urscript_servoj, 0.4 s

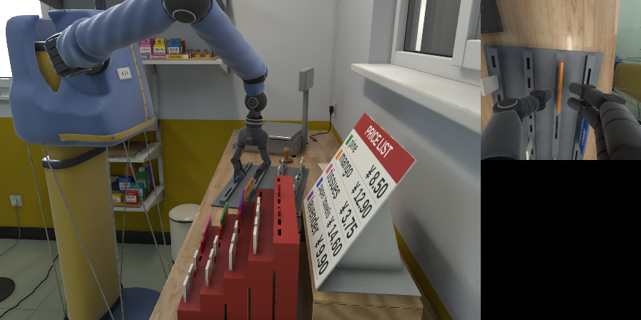R joints 109 26 -125 115 -60 9 -5, 648 -94 106, -8 0 -100, -100 -1 8, 26, tips 0 -25 176, 15 23 178, -15 23 178. Torso joints 832. Base. Camera 951 -1420 586, -23 92 -30, 97 24 -1
servoj([1.9034, 0.4500, -2.1751, 2.0053, -1.0461, 0.1648, -0.0921])
rq_move(212)
set_thumb([0.000, -0.025, 0.176])
set_index([0.015, 0.023, 0.178])
set_middle([-0.015, 0.023, 0.178])
set_torso([0.832])
set_base([0.000, 0.000, 0.0000])

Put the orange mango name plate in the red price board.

servoj([1.8909, 0.4488, -2.1815, 2.0014, -1.0331, 0.1495, -0.0952])
rq_move(210)
set_index([0.015, 0.024, 0.178])
set_middle([-0.015, 0.024, 0.178])
set_base([0.000, 0.000, 0.0005])
